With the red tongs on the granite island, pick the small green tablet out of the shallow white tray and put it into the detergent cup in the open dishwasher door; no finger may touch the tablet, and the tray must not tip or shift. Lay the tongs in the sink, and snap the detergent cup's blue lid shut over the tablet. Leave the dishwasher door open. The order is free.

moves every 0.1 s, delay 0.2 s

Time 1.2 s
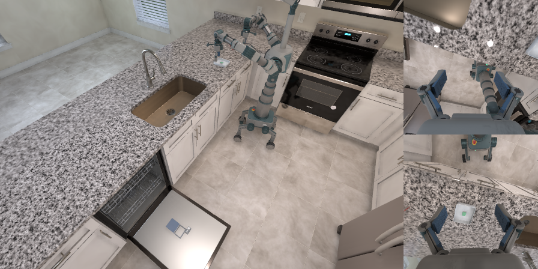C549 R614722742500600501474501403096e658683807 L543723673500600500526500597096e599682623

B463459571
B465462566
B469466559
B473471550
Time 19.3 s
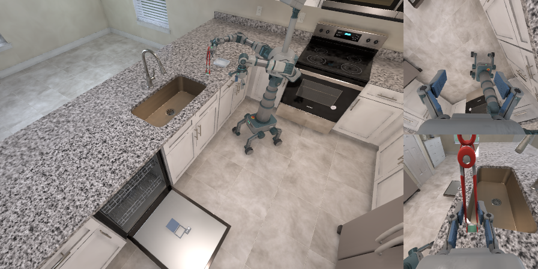C549 R518731686465534413407500537028e605721784 L577723565500600500466500594096e657683560

B551547531
B550545530
B547543529
B545541528
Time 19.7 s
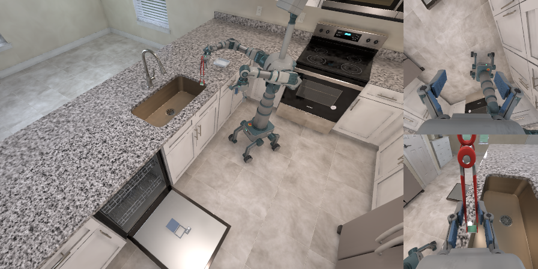C549 R503730641474534410404500528028e581721747 L573724526500600500457500590096e654683529

B543539526
B540536523
R502498500 B535531521
B530527519
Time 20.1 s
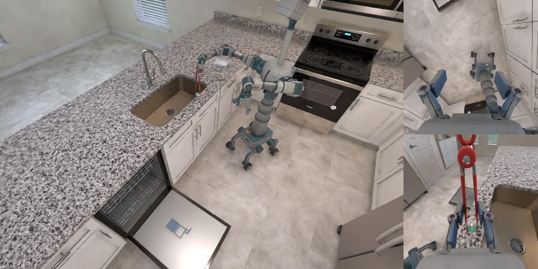C549 R494730602481534408402500520028e562721713 L574723493500600500450500587096e653683503

B526523516
B521519512
B516514509
B510509506
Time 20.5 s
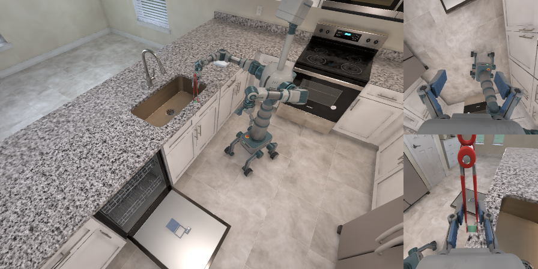C549 R490730576486535407401499515028e551721689 L575724471500600500445500584096e654683484

hold
B503501502
B508501504
B516503508
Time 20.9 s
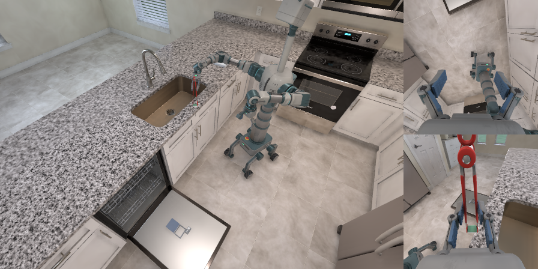C549 R489730568488535407401500513028e548721680 L576724465500600500444500583096e655683478

B524505511
B530506514
B537508518
B543509521
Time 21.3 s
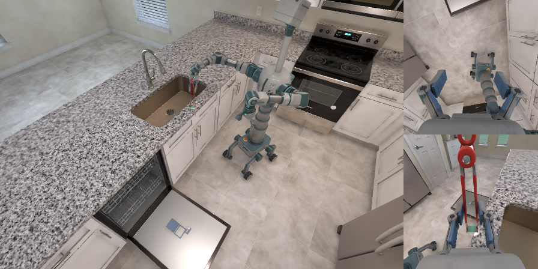C549 R483731560490534406401500510028e541721673 L573723459500600499442501581096e652683473

B549510523
B553510525
B558511528
B561512530
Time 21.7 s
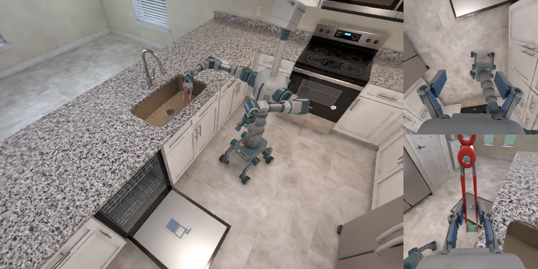C549 R473730532496534406400499504028e523721652 L569723437500600500437500577096e648683459

B565513531
B567514532
B569515534
B569515534
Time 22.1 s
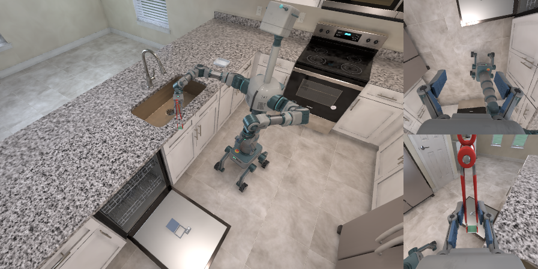C549 R460730495505534406400500494028e500721619 L564723410500600499430500571096e641683439

B569515533
B569514533
B567514533
B564513531
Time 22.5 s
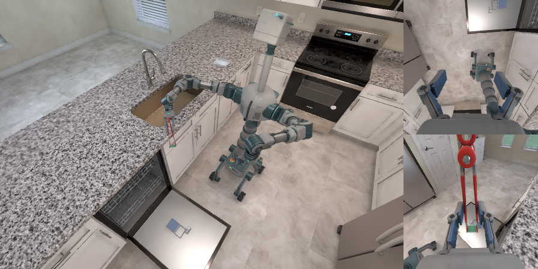C549 R450730451515534407401500484028e477721579 L563723377500600500423500563096e636683414

B562513530
B557512528
B553511526
B548510524
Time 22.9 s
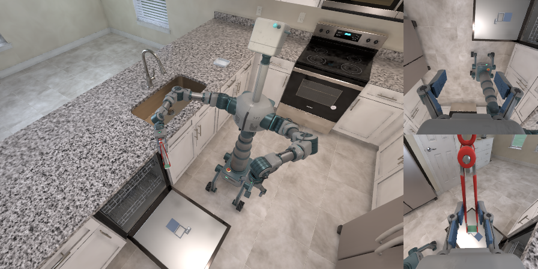C549 R445731411524534409403500475028e459721540 L564724348500600500417500556096e634683391

B543508521
B537507518
B530506514
B524505511
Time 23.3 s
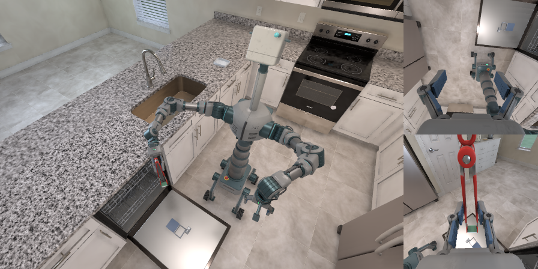C549 R444730381530534411405500468028e448721510 L568724326500600500413500550096e633683374

B517503508
B509501505
hold
hold
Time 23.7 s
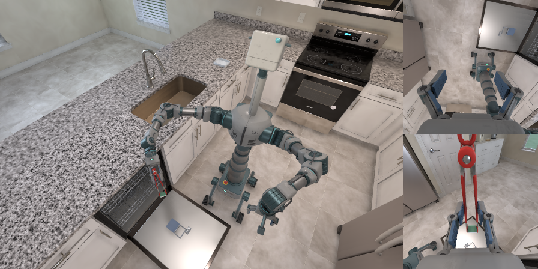C549 R444731367533534412406500465028e444721494 L569724316500600500412500547096e633683365

hold
hold
hold
hold
